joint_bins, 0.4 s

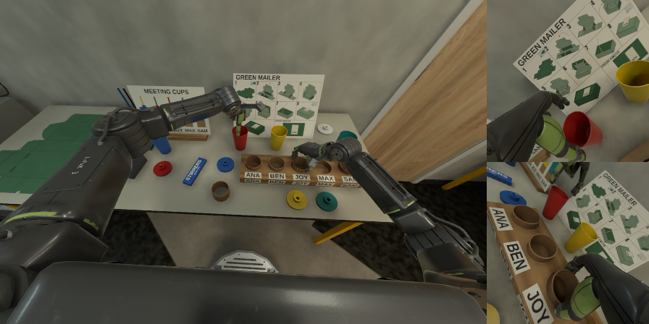R joints 29 43 -35 98 49 -61 1, 515 -225 61, 1 -1 -100, 86 50 0, 63, tips 15 7 124, 23 86 126, 6 85 125, -10 42 56, -22 42 51. L joints 79 16 -88 66 51 -59 54, 651 45 142, 1 0 -100, -99 12 -1, 88, tips 15 5 125, 24 -99 126, 6 -98 125, -10 -40 66, -21 -39 59. Torso joints 473. Base. Head 3 54. Camera 98 2 631, 59 3 -81, 5 -100 0

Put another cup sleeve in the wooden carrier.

127 128 128 128 128 130 128 130 128 125 128 128 129 128 128 130 128 128 128 128 128 128 128 127 128 128 128 127 129 129 234 128 128 128 128 128 128 128 128 128 128 128 128 128 128 128 128 128 128 128 128 128
